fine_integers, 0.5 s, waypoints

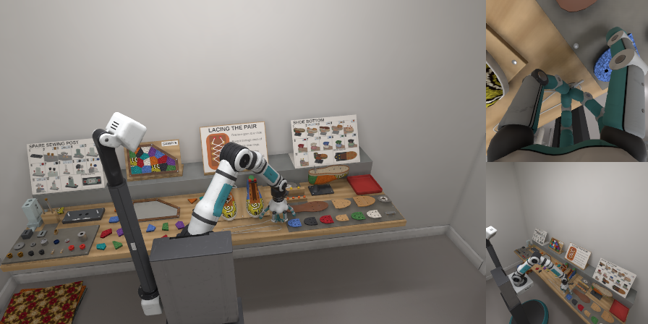R 423 -393 34, 4 -2 -100, -100 5 -4, 1, tips 0 -8 133, 90 -29 145, 6 9 134, -5 5 131, -92 -30 144. Base. Camera -838 -131 1203, 85 -6 -53, -10 -99 -5
42319,-39266,3351,-21501,22690,-649,124,0,-766,13284,8958,-2932,14453,643,864,13352,-523,528,13141,-9170,-2966,14387,0,0,0

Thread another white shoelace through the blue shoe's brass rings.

46477,-33531,6627,-20880,19943,-2201,0,0,-406,12929,8882,-2921,14486,286,445,12998,-317,452,12989,-8978,-2903,14451,-1,13,-1
